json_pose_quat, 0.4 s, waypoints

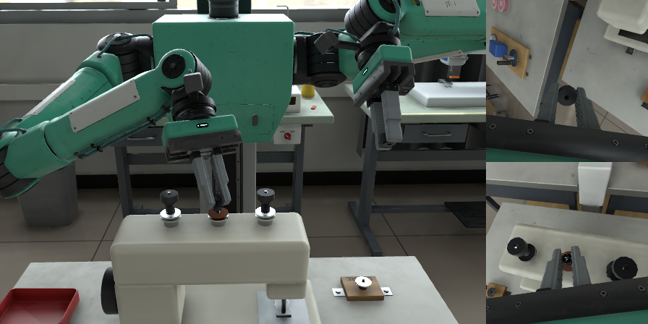R 609 -8 273, 66 24 -71, 34 -94 0, 13. L 587 242 354, 67 -1 -74, -74 -13 -66, 23. Base. Camera 1195 15 576, -92 2 -39, 3 100 0
{"right": {"position": [0.609, -0.008, 0.273], "rotation": [0.068, -0.910, -0.160, -0.377], "gripper": 0.013}, "left": {"position": [0.587, 0.242, 0.354], "rotation": [0.231, -0.700, 0.619, -0.272], "gripper": 0.023}, "base": [0.000, 0.000, 0.000]}

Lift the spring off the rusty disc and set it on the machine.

{"right": {"position": [0.609, -0.011, 0.312], "gripper": 0.008}, "left": {"gripper": 0.012}}
